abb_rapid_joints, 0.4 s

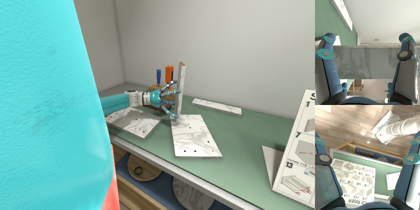R joints 75 54 -52 119 96 -104 -10, 377 -184 373, 0 0 -100, 0 100 0, 126, tips 0 -105 99, 104 0 100, 0 104 100, -104 0 100. L joints -3 29 17 71 127 -58 122, 458 458 149, 85 -53 1, 37 61 70, 126, tips 0 86 115, 86 0 115, 0 -86 115, -86 0 115. Torso joints 622. Base. Head 59 30. Camera 122 78 401, 44 74 -50, 86 -51 0
T_ROB_R: MoveAbsJ [74.8,53.7,-51.9,118.6,96.1,-104.1,-10.0], vmax, fine, tool0;
T_ROB_R: g_MoveTo 126.1;
T_ROB_R: Set_thumb [0.0,-104.7,99.2];
T_ROB_R: Set_index [103.9,0.0,100.4];
T_ROB_R: Set_middle [0.0,103.9,100.4];
T_ROB_R: Set_ring [-103.9,0.0,100.4];
T_ROB_L: MoveAbsJ [-2.9,28.6,17.4,70.8,126.7,-58.1,121.5], vmax, fine, tool0;
T_ROB_L: g_MoveTo 126.1;
T_ROB_L: Set_thumb [0.0,85.7,115.1];
T_ROB_L: Set_index [85.9,0.0,114.5];
T_ROB_L: Set_middle [0.0,-86.4,114.8];
T_ROB_L: Set_ring [-86.2,0.0,114.7];
Set_torso [621.7];
Set_base [0.0,0.0,0.0];
Set_head [59.1,29.9];

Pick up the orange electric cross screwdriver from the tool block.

T_ROB_R: Set_thumb [0.0,-105.3,99.6];
T_ROB_R: Set_index [105.2,0.0,99.2];
T_ROB_R: Set_middle [0.0,105.2,99.2];
T_ROB_R: Set_ring [-105.2,0.0,99.2];
T_ROB_L: MoveAbsJ [-8.3,29.9,20.2,73.9,127.9,-60.2,121.4], vmax, fine, tool0;
T_ROB_L: Set_thumb [0.0,85.9,114.7];
T_ROB_L: Set_index [86.8,0.0,113.9];
T_ROB_L: Set_middle [0.0,-86.3,114.5];
T_ROB_L: Set_ring [-86.6,0.0,114.2];
Set_head [59.0,30.0];
